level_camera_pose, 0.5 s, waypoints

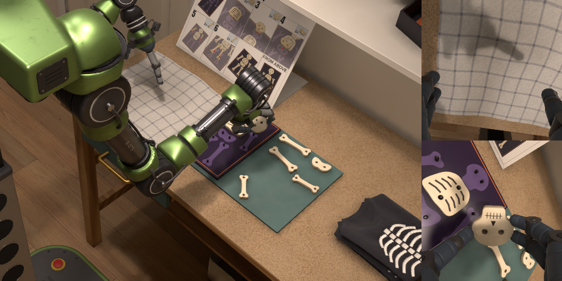R 231 1353 1320, 43 80 42, 79 -56 24, 45, tips 0 -31 145, 12 31 147, -12 31 147. L -111 1335 1510, 0 100 0, 78 0 -63, 126, tips 0 75 145, 12 -74 147, -12 -74 147. Base. Camera 2248, 5 73 68, 100 -7 0
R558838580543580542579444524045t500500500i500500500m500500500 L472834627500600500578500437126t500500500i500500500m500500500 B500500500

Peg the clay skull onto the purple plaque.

R557839588540581543537443573031t500513497i500489498m500489498
